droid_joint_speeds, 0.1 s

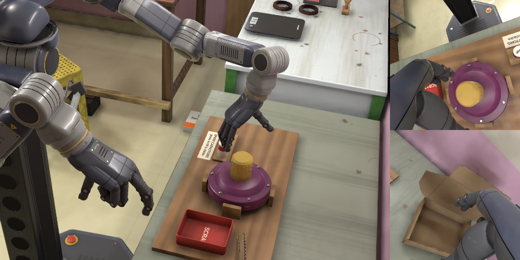R joints 95 66 -42 106 77 -104 -5, 347 -470 406, 0 0 -100, 100 0 0, 96, tips 15 -12 123, 24 105 124, 6 106 125, -10 40 66, -21 39 60. L joints -6 67 -44 46 52 -111 -124, 546 16 223, 36 11 -93, 89 25 38, 96, tips 15 12 123, 21 -106 124, 4 -106 125, -13 -107 122, -28 -104 102. Torso joints 675. Base. Camera 599 -1160 1123, -13 78 -61, 98 19 4

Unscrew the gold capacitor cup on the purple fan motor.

[0.00, -0.01, 0.00, 0.00, -0.01, 0.00, -0.01, 0.00, 0.000, 0.000, 0.000, 0.000, 0.000, 0.000, 0.000, 0.000, 0.000, 0.000, 0.000, 0.000, 0.000, 0.000, 0.000, -0.02, -0.06, -0.02, -0.04, 0.03, 0.01, -0.26, 0.00, 0.000, 0.000, 0.000, 0.000, 0.000, 0.000, 0.000, 0.000, 0.000, 0.000, 0.000, 0.000, 0.000, 0.000, 0.000, 0.003, 0.000, 0.000, 0.00]
